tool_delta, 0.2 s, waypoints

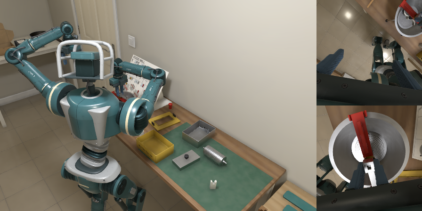R -251 836 1409, 1 100 0, 72 -1 69, 21. L -494 602 1351, -1 100 0, 93 1 -37, 110. Base. Camera 1020, 0 55 83, 100 0 0

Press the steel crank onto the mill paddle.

R500500510500500500479 L500500500 B500500500
